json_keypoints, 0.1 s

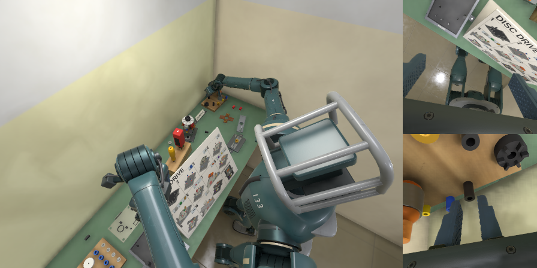R 429 -725 60, 38 -33 -87, 66 75 0, 21. L 393 138 432, 0 0 -100, 0 -100 0, 110. Base. Camera 233 274 958, 15 -58 -80, -97 -23 -1
{"right": {"points": [384.2, -685.5, 164.3, 415.8, -740.7, 60.4, 442.9, -709.5, 60.3]}, "left": {"points": [392.9, 138.0, 552.3, 393.0, 72.9, 432.4, 393.0, 202.9, 432.2]}, "base": [0.0, 0.0, 0.000]}

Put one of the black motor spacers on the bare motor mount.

{"right": {"points": [383.9, -684.4, 149.8, 415.5, -739.5, 45.9, 442.7, -708.3, 45.9]}, "left": {"points": [393.0, 137.9, 552.2, 393.1, 72.8, 432.3, 393.0, 202.8, 432.2]}, "base": [0.1, 0.0, 0.000]}
